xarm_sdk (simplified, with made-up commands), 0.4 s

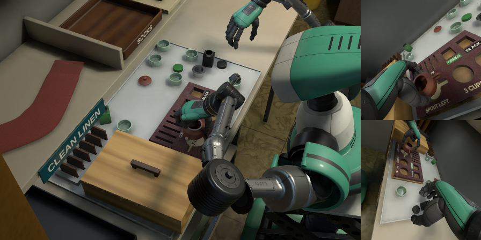R 410 -322 958, 1 -1 -100, 57 82 0, 62, tips 15 9 124, 21 85 126, 4 85 125, -12 86 122, -28 88 109. L 458 57 887, 1 1 -100, -100 7 -1, 64, tips 15 -6 124, 24 -86 125, 6 -86 125, -10 -42 56, -22 -42 51. Base. Camera 202 840 1866, 24 -61 -76, -93 -36 0
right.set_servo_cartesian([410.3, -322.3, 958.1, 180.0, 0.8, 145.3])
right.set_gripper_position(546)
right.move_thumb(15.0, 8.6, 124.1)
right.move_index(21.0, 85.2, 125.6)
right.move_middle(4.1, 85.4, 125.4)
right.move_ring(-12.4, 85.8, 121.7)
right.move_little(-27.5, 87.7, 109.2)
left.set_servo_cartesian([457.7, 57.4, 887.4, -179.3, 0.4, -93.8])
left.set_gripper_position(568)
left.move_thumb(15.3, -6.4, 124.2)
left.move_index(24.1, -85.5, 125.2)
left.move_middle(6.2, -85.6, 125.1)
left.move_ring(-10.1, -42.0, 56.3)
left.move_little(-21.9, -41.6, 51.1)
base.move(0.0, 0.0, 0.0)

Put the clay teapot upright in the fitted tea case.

right.set_servo_cartesian([411.1, -322.6, 957.8, 180.0, 0.7, 145.3])
right.move_thumb(15.2, 8.7, 124.3)
right.move_index(20.9, 85.4, 125.6)
right.move_middle(4.1, 85.2, 125.3)
right.move_ring(-12.4, 85.6, 121.7)
right.move_little(-27.6, 87.6, 109.5)
left.set_servo_cartesian([451.5, 59.0, 883.9, -179.6, 0.5, -94.2])
left.set_gripper_position(435)
left.move_thumb(16.8, -30.6, 121.5)
left.move_index(22.9, -73.3, 124.3)
left.move_middle(6.2, -73.9, 123.1)
left.move_ring(-10.6, -41.5, 56.9)
left.move_little(-21.4, -41.1, 51.3)
base.move(0.1, 0.0, 0.0)
